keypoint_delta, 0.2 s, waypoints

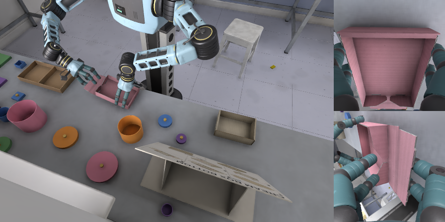R -366 714 671, 74 62 -27, -58 79 21, 34, tips 18 -25 131, 19 25 131, -19 25 131, -19 -25 131. L -205 743 610, -22 97 9, -35 0 -94, 112, tips 18 67 130, 19 -70 129, -19 -70 129, -19 67 130. Base. Camera 781, -1 82 57, 100 1 0

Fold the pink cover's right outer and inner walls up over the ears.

R506494498497504501495503501t500500499i500500500m500500500r500500500 L495501502509501503505502491t500489504i500517505m500517505r500485504
